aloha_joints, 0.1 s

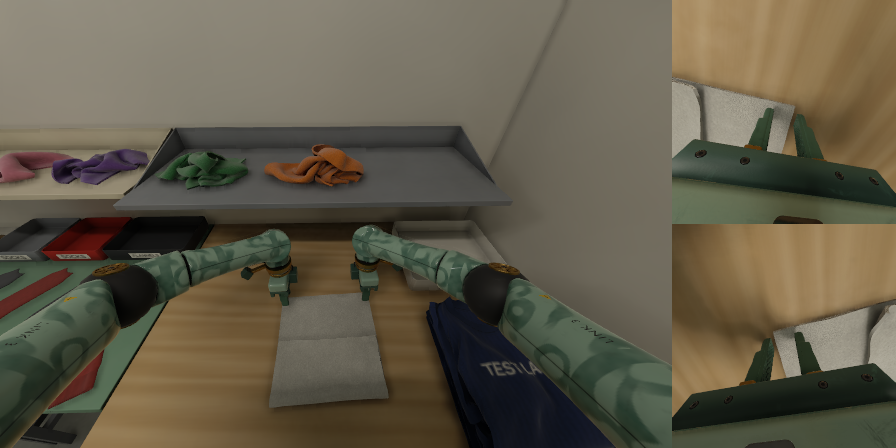R joints 67 7 -86 48 98 -91 -25, 531 -89 29, -7 -2 -100, -100 -6 8, 30. L joints 69 21 -91 63 101 -87 -17, 514 152 30, -7 -1 -100, 100 7 -7, 30. Torso joints 394. Base. Head 0 40. Camera 133 0 640, 76 0 -64, 0 -100 0
[1.198, 0.366, -1.580, 1.102, 1.763, -1.518, -0.289, 0.27, 1.176, 0.121, -1.498, 0.829, 1.716, -1.589, -0.428, 0.28, 0.394, 0.000, 0.000, 0.000, -0.001, 0.699]

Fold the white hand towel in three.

[1.186, 0.352, -1.576, 1.070, 1.764, -1.513, -0.309, 0.27, 1.167, 0.096, -1.492, 0.774, 1.715, -1.580, -0.463, 0.28, 0.394, 0.000, 0.000, 0.000, -0.001, 0.699]
